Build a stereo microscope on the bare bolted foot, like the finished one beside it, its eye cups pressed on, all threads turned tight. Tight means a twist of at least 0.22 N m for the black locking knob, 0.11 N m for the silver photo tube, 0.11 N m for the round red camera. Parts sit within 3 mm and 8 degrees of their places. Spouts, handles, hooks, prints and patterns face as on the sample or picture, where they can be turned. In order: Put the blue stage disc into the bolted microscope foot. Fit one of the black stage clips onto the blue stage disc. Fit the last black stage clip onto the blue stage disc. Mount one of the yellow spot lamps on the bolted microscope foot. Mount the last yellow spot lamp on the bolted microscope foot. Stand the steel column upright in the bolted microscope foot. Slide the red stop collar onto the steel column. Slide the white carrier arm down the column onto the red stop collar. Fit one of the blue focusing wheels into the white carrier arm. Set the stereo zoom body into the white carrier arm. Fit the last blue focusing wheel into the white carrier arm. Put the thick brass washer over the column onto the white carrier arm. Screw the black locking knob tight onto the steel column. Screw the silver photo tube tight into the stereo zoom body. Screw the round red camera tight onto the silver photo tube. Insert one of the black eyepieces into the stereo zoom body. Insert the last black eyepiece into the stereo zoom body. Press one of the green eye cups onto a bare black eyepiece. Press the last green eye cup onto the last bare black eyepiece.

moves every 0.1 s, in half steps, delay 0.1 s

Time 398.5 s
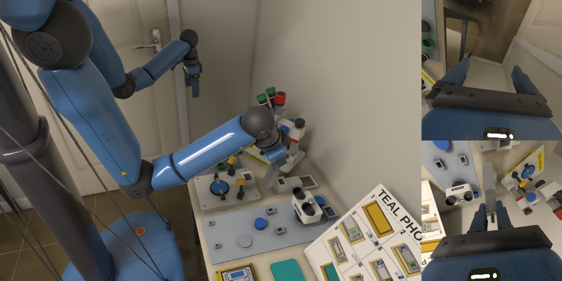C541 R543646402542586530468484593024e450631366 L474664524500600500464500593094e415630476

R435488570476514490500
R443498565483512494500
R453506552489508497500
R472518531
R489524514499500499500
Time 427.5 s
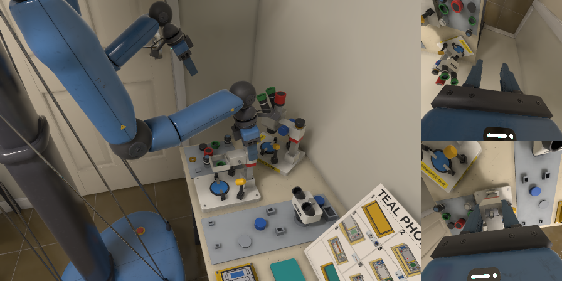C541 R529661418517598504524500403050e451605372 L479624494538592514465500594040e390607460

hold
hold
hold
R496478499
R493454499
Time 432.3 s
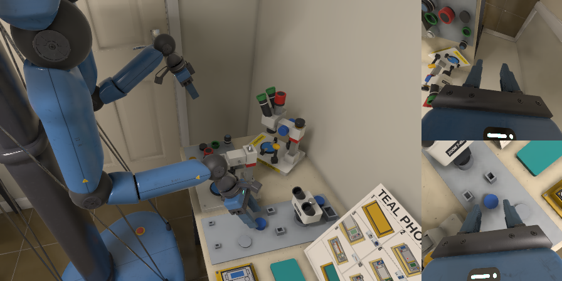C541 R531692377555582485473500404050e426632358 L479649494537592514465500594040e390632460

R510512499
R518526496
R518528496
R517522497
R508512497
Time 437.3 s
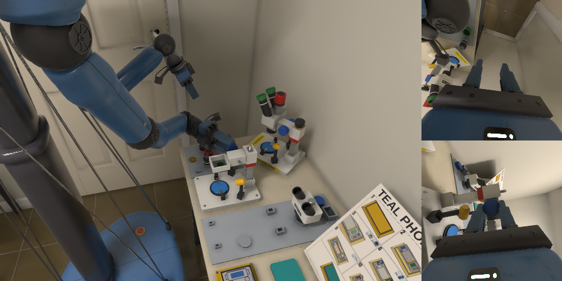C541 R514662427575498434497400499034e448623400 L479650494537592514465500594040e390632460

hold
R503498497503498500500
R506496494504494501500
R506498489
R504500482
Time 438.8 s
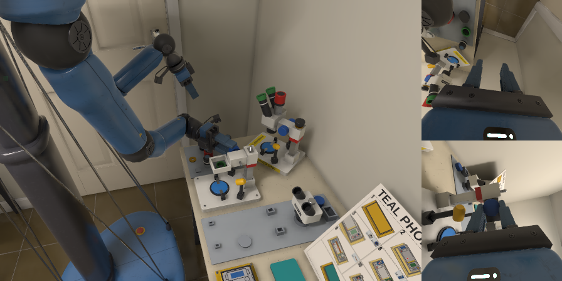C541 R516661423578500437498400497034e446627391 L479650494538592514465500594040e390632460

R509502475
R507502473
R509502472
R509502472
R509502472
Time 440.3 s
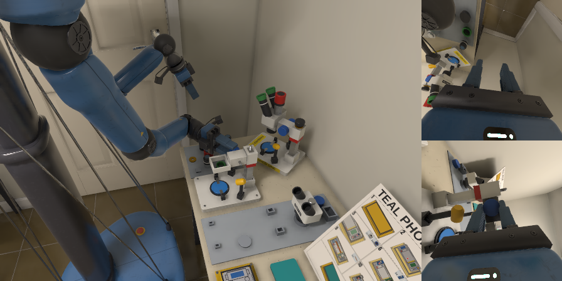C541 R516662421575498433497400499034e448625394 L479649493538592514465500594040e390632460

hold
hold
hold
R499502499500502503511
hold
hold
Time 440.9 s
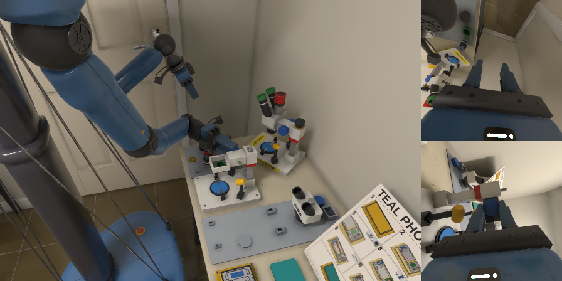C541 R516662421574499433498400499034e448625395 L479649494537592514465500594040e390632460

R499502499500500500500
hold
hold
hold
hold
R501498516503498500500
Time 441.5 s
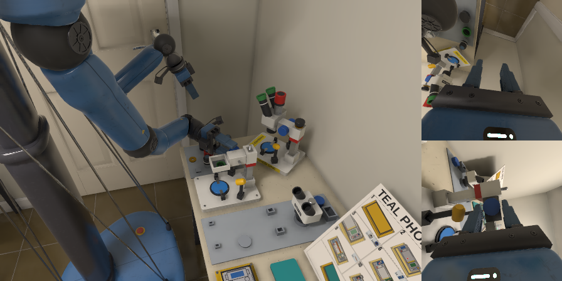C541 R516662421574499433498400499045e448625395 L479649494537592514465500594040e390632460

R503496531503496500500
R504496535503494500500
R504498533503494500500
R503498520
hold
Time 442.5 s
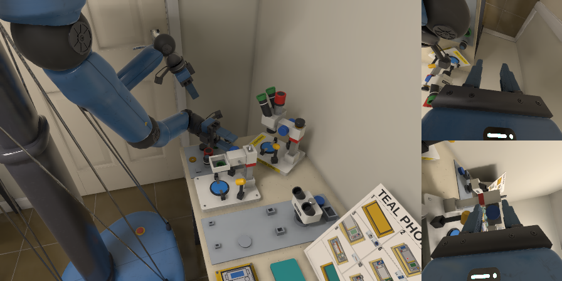C541 R517661429577500436498400497045e449623401 L479649494537592514465500594040e390632460

hold
hold
R500498497
R501498493
R503500486
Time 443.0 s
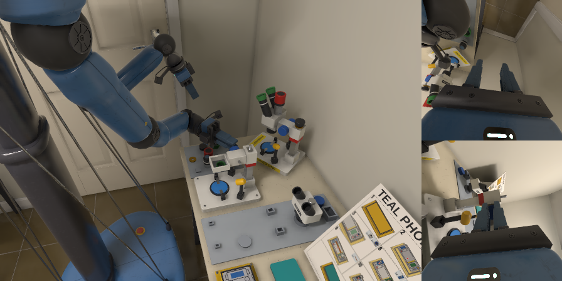C541 R517661429577500436498400497014e449623400 L479649494537592514465500594040e390632460

R504500484
R504500484
R504500484
R504500484
R507502482
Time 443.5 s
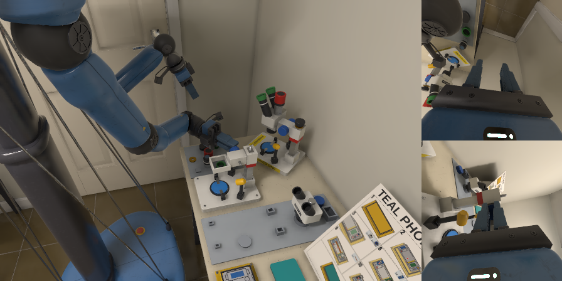C541 R518661426577500436498400497014e448625396 L479650494538592514465500593040e390632460

R507502476
R509502472
R510502468
hold
R511504469
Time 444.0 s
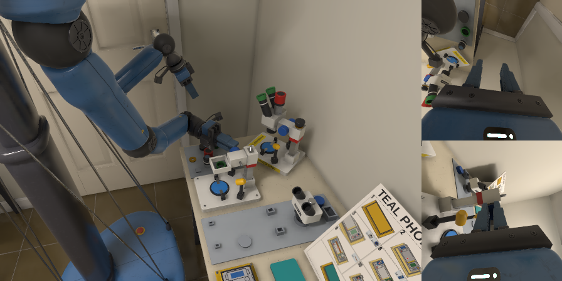C541 R518661425578501437498400496014e447626393 L478650495538592514464500593040e390632460

hold
hold
R507504484
R503504500
R499502513
R496502521500500500530
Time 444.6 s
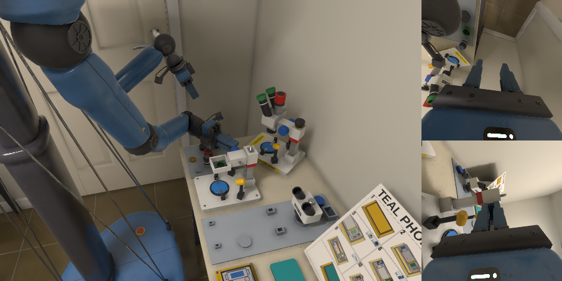C541 R518661426577500436498400497014e448625396 L479649494538592514465500594040e390632460

R496500518
hold
hold
hold
hold
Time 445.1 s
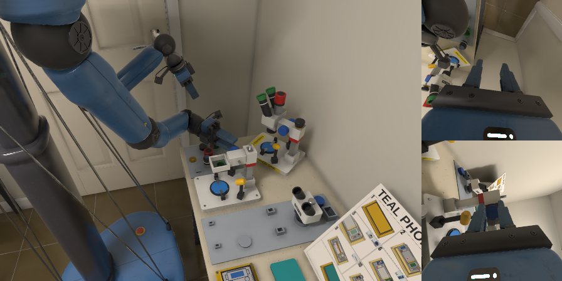C541 R517661429577500436498400497043e449623400 L479650494538592514465500594040e390632460

hold
hold
hold
R497500492
R497500480
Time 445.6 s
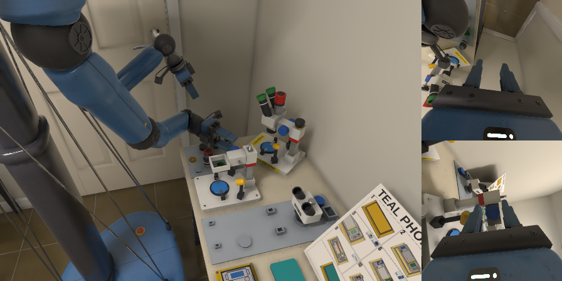C541 R517661429577500436498400497044e449623400 L479650494537592514465500594040e390632460

R497500475
R497500475
R499502476
R497500480
R497500489
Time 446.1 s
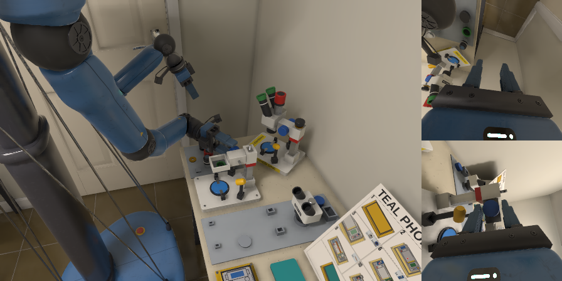C541 R516661422577500436498400497044e446627391 L479649494537592514465500594040e390632460

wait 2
R500500500500500500460
R500500500500500500460
R500500500500500500460
hold
R499498499500500500466
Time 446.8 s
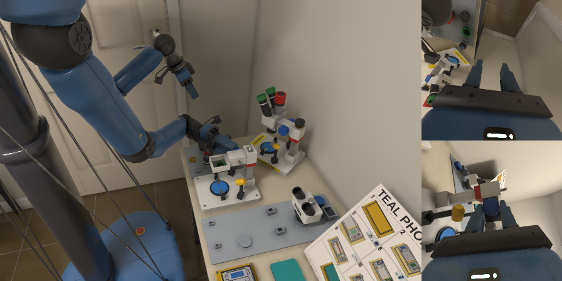C541 R516662422577500437498400497034e446627391 L479649494537592514465500594040e390632460

hold
hold
hold
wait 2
R499500499499504499500
R499502499496506499500
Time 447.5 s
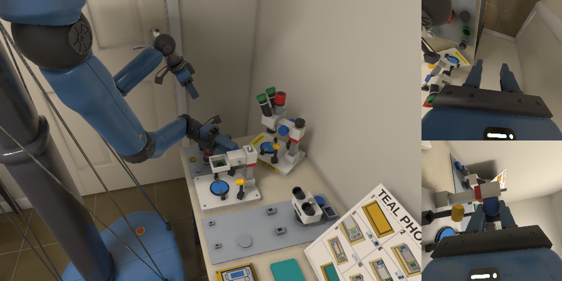C541 R516662422577500436498400497033e446627392 L479649494537592514465500594040e390632460

hold
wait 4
R497500497500502500511
hold
hold
hold
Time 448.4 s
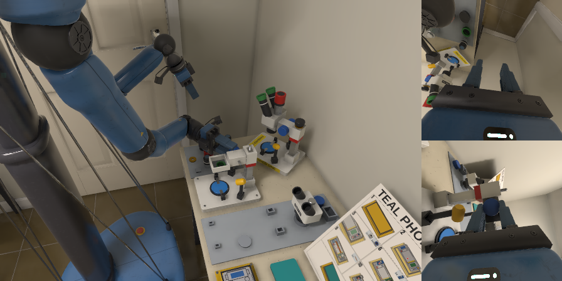C541 R516662421576498435497400499039e447626393 L479650494537592514465500594040e390632460

hold
hold
hold
hold
R496500521
R490498538501500501500
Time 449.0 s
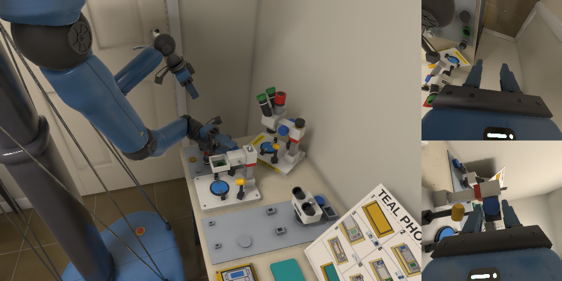C541 R516662422576498435497400499044e447625395 L479649494537592514465500594040e390632460

R486490537507500499500
R483478525516498493540
R480458511531496486540
R479440498545496480540
R489436483555496476540
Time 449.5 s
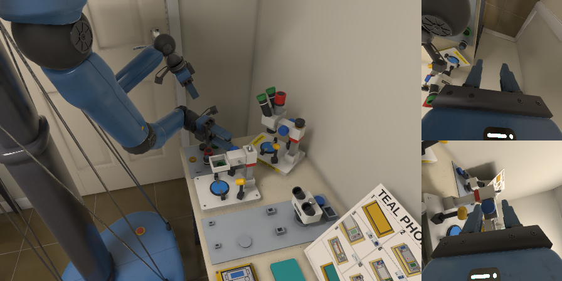C541 R512657429577503436492401486044e445625395 L479650494537592514465500594040e390632460

R503440469561498473539
R514456460564500473500
R523470458564502476500
R528482461564506476500
R530490462565508478500
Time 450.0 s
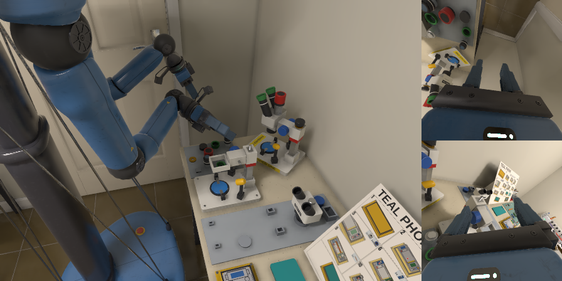C541 R514643420580522445471434430094e441631376 L479649494538592514465500594040e390632460

R527496465565510478500
R526498469565512480500
R526500472564514482500
R526504472565516483500
R527506473565518486500
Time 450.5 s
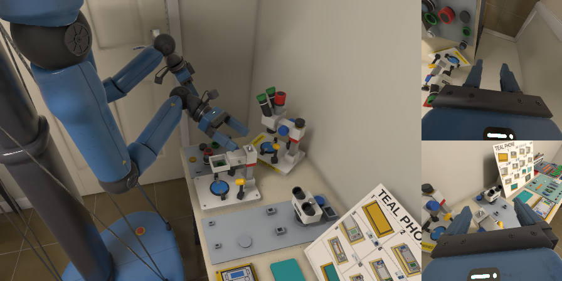C541 R522642411580539455453494412094e438632367 L479649494538592514465500594040e390632460

R526506475564520488500
R524506476564522488500
R523506475562524489500
R523508477562526492500
R523510477564528493500
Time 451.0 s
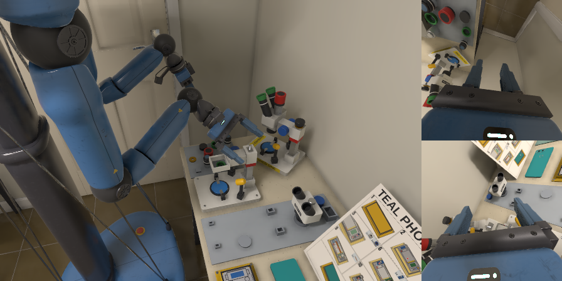C541 R529644404577554467439549437094e436633362 L479649494537592514465500594040e390632460

R524510476562530495500
R524510476559532497500
R524510476559534500500
R526512477559534500500
R527512476558536502500
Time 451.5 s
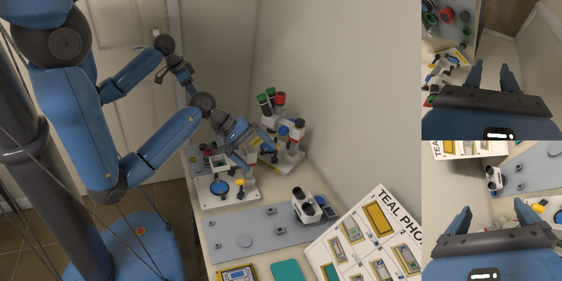C541 R536647397571568481431572496094e435633361 L479649494537592514465500594040e390632460

R527514476557538506500
R528516475555540507500
R531518472554542509500
R535520470552542510500
R538522468552542510500
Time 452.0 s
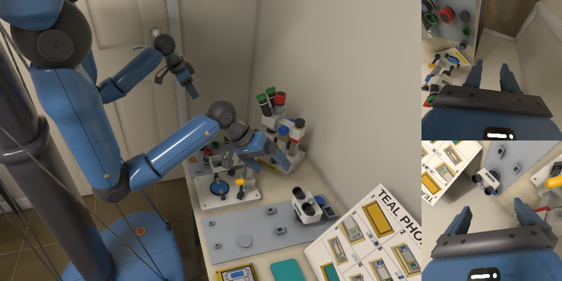C541 R544652390562578495438553558094e439632363 L479649494538592514465500594040e390632460

R543528466551544514500
R548534463548546517500
R552544465544544516500 L500500500
R551548472538538516500
R541544485525526511500
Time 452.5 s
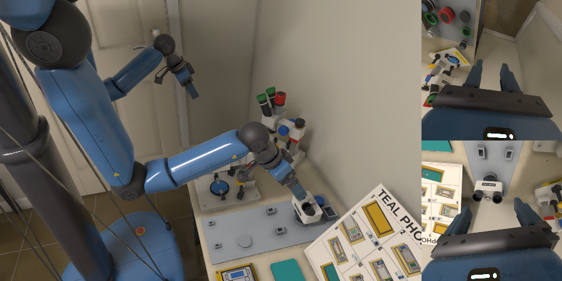C541 R557662381551585509467510594094e452631364 L479649494538592514465500594040e390632460

R525534497511514506500
R510520501
R501504501500500500500
hold
hold
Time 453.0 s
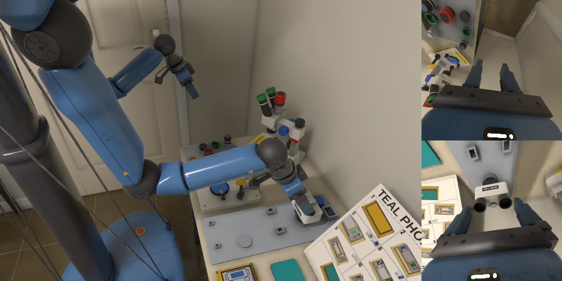C541 R562668380549587512476500597094e455630364 L479650494537592514465500594040e390632460

hold
R508512503
R514522506
R517528506
R517530506
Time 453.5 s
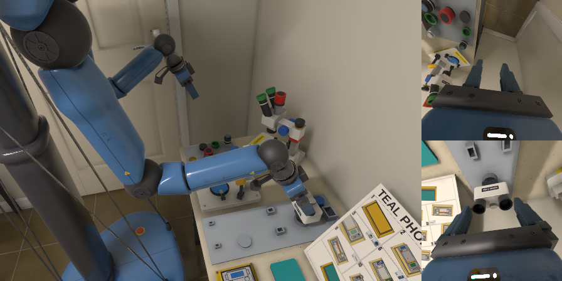C541 R564671380549587512475500597094e456630364 L479650494537592514465500594040e390632460

R518532504
R517530503
R514526503
R513520504
R506512503
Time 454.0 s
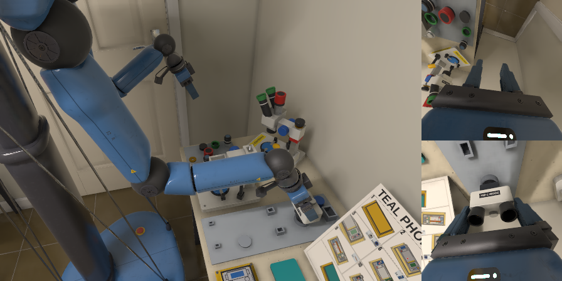C541 R569680381548587512475500597094e461629365 L479650494537592514465500594040e390632460

hold
hold
R500498500501500499460
R500500500500500500460
R499500499500500500460
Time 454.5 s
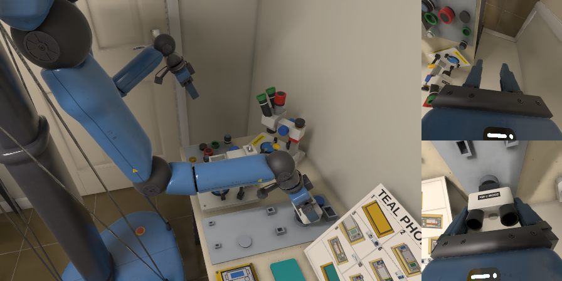C541 R569681382549586512475500597094e461629365 L479650494537592514465500594040e390632460

hold
R500500500500500500490
R500500500500500500490
R500500500500500500490
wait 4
R500476500
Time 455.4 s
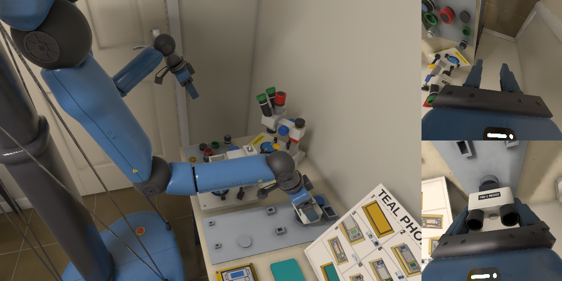C541 R569681382549586512475500597090e461629365 L479650494537592514465500594040e390632460

R499452501
R493426504
R479412510
R458410517
R439414527
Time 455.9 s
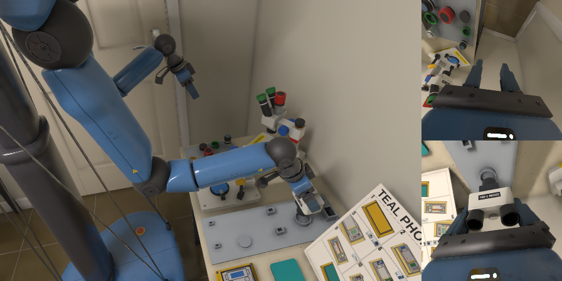C541 R566665383548587512476500597090e459629365 L479650494537592514465500594040e390632460

R428422532
R421430534500500497500
R415438536
R411444538503500497500
R409448539
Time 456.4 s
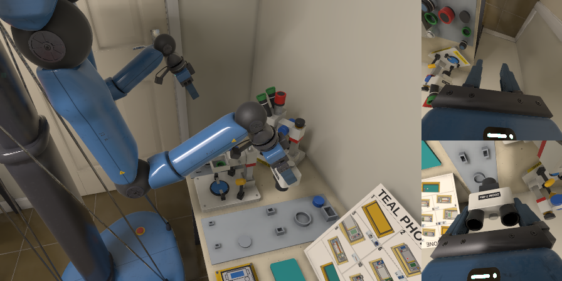C541 R547648391549586512476501597090e449631365 L479650494537592514465500594040e390632460

R409450539
R406454539500500497500
R405460541
R404468542
R405478541
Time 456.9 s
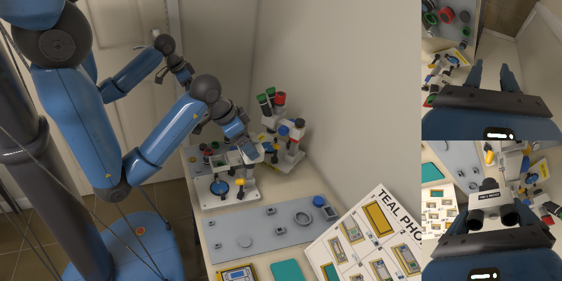C541 R519635403551585512476500597090e435633361 L479650494537592514465500594040e390632460

R415500536
R431522529
R459544518
R483558508
R494554503
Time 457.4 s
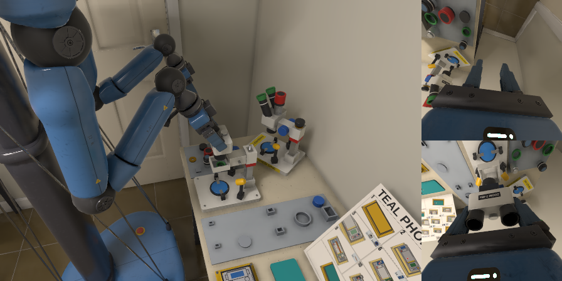C541 R502640411551585512476500597090e426631351 L479650494537592514465500594040e390632460

R499538501
R500518500
hold
hold
R499496501500500497500
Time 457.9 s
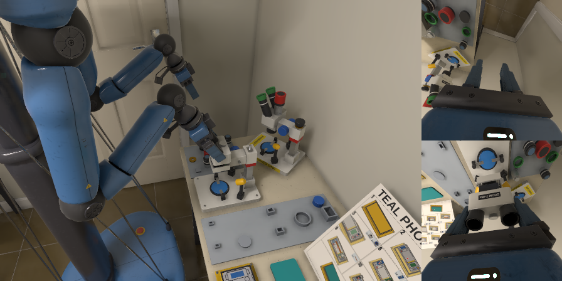C541 R502648411550585512476500597090e424631349 L479650494537592514465500594040e390632460

hold
R499496499
hold
hold
R500504503
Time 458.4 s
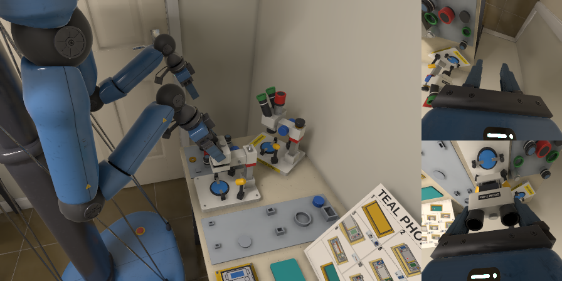C541 R502648411551585512476500597090e424631348 L479650494537592514465500594040e390632460

R501510504501500501500
R501512501
R500510500
R499504499
hold
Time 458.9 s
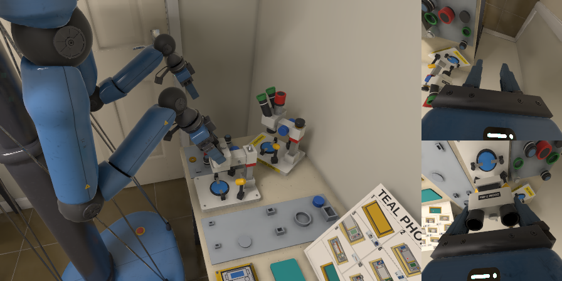C541 R502651411550585513476500597090e423631348 L479650494537592514465500594040e390632460

hold
hold
R499506499
R499516499
R500516500
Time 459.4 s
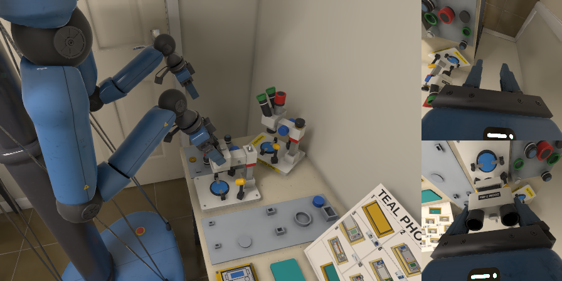C541 R502653411550585513476499597090e423630347 L479650494537592514465500594040e390632460

R500510500
R499504499
hold
hold
R500500500500500500510
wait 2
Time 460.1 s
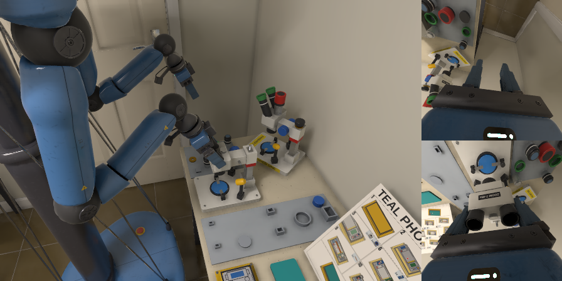C541 R502655411551585513476500597090e422630347 L479650494537592514465500594040e390632460

hold
hold
hold
hold
hold
R489482497
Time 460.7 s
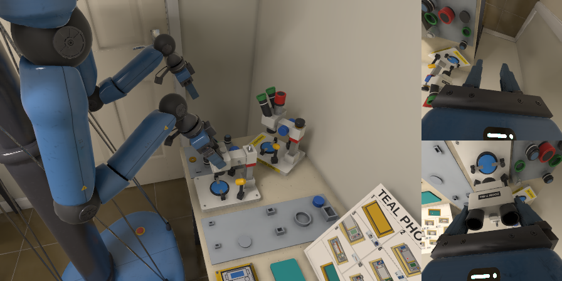C541 R502655411551585513476500597094e422630347 L479650494537592514465500594040e390632460

R477462494
R469450491
R469446491
R479442493499502501500
R497442494499506501500
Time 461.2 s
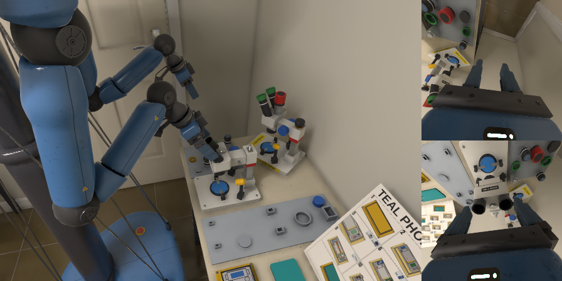C541 R496643409551585513476500597094e423630345 L479650494537592514465500594040e390632460

R531452497500508500500
R565462500500510500460
R590478503499514501460
R602492503499516501460
R606504502499520501500
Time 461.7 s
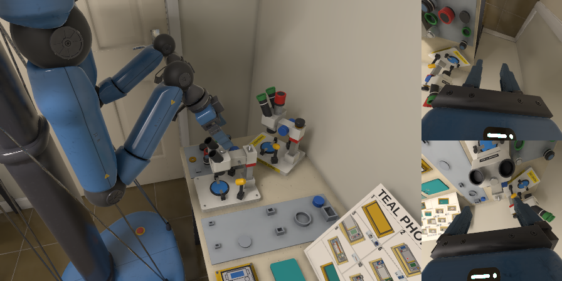C541 R514633409551586506487500599083e437632363 L479650494538592514465500594040e390632460

R607514500499524499466
R603524499499528499500
R600532496499530499500
R599540495500530497500
R595546496499530496500
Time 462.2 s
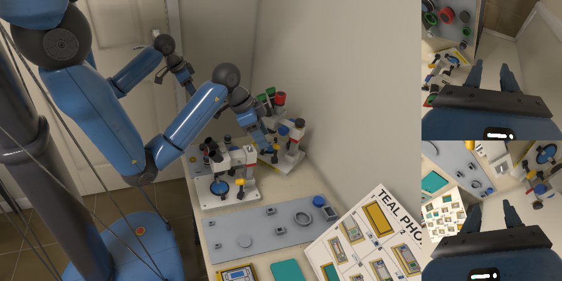C541 R540639409551586494511501599049e452630373 L479649494538592514465500594040e390632460

R592554493499532496500
R588562492500530494500
R581570490499526493500
R574574489499524493500
R565580486500520494500
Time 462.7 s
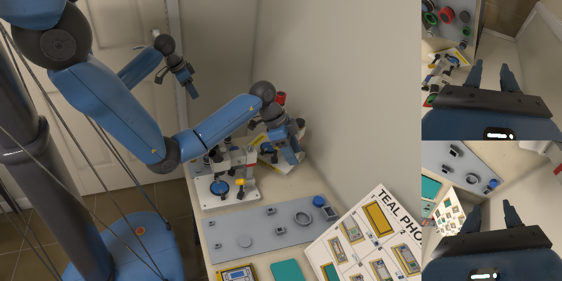C541 R566658406550584477540501592049e469624380 L479650494537592514465500594040e390632460

R559586486500516494500
R552586485500514497500
R545578486500510497500
R535558490500506497500
R525536494500504497500
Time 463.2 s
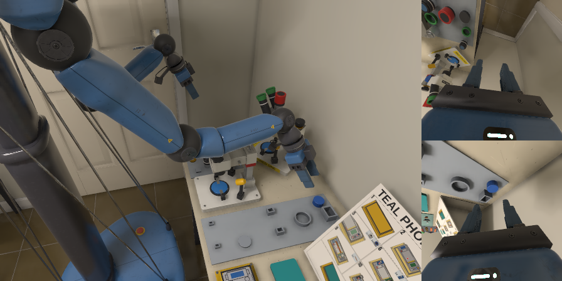C541 R580677402549582471550501586049e479618383 L479650494537592514465500594040e390632460

R513518499
hold
hold
hold
L500500500
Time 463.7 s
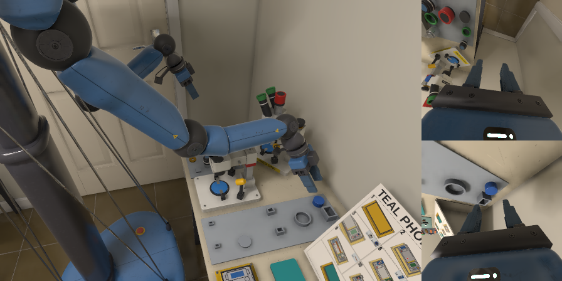C541 R582681401549582470551500586049e483616385 L479650494537592514465500594040e390632460

R499510501e499510499 L500508500e499510499
R500522500e499524499 L500522500e499522499
R500526500e499530499 L500528500e500530500
R500518500e499522499 L500520500e500522500
hold
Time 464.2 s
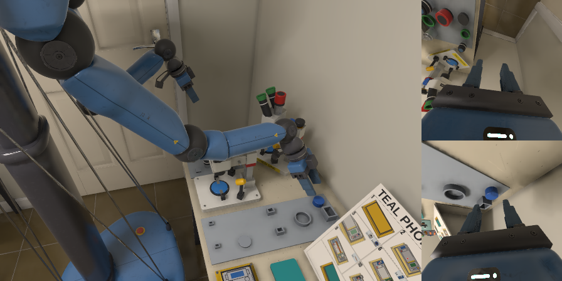C541 R582685401549582470551500586049e483621385 L479655494537592514465500594040e390637460

hold
hold
hold
hold
R500514500
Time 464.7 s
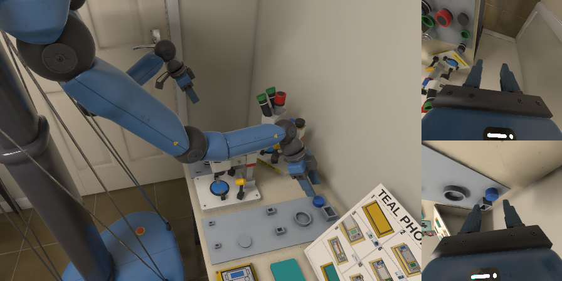C541 R582685401549582470551500586049e483621385 L479655494538592514465500594040e390637460

R500526500
R506528497
R511524494
R507514496
hold
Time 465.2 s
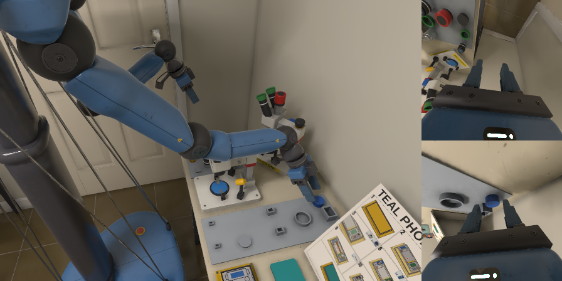C541 R584692400549582470551500586049e486618386 L479655494537592514465500594040e390637460

hold
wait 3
R509514494
R518526490
R520526489
R514522492
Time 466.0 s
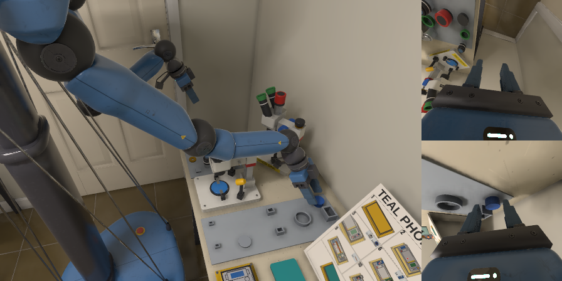C541 R586695399549582470551500586049e492613387 L479655494538592514465500594040e390637460

R507512496
hold
hold
R499500499501500501460
R500500500501500501460
